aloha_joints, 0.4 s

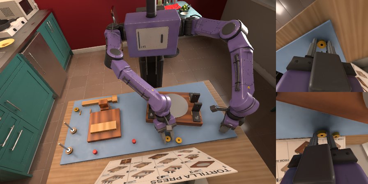R joints 92 -1 67 50 75 58 19, 686 46 30, 44 17 -88, -36 93 0, 32. L joints 112 27 29 60 -23 -72 88, 630 338 24, 1 0 -100, 85 -52 0, 35. Torso joints 765. Base. Camera 950 -41 709, -65 -8 -76, -1 100 -9
[1.947, 0.478, 0.498, 1.052, -0.396, -1.255, 1.535, 0.38, 1.602, -0.018, 1.177, 0.875, 1.302, 1.018, 0.339, 0.34, 0.765, 0.000, 0.000, 0.000]

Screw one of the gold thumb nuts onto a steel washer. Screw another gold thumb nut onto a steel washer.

[1.969, 0.481, 0.494, 1.064, -0.389, -1.269, 1.546, 0.00, 1.610, -0.001, 1.186, 0.896, 1.310, 1.014, 0.313, 0.00, 0.765, 0.000, 0.000, 0.000]
